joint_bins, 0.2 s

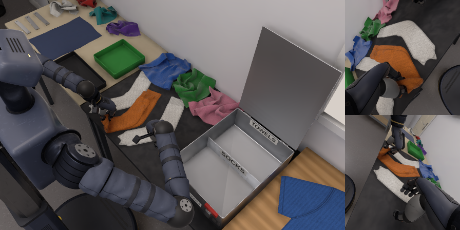R joints 43 52 -66 117 66 -53 -11, 423 -112 904, 0 0 -100, 36 93 0, 53, tips 15 13 124, 21 81 125, 4 81 125, -12 81 122, -27 82 109. L joints 43 53 -81 127 33 -72 57, 355 156 845, -26 10 -96, -90 34 28, 0, tips 17 -38 125, 22 -53 126, 5 -49 126, -13 -47 121, -28 -49 109. Torso joints 763. Base. Camera -26 -738 2062, 41 46 -79, 73 -68 -1

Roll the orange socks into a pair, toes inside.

128 128 128 128 128 128 128 139 128 128 128 128 128 128 128 128 128 128 128 128 128 128 128 137 116 130 110 157 117 115 0 128 128 128 128 128 128 128 128 128 128 128 128 128 128 128 128 128 128 128
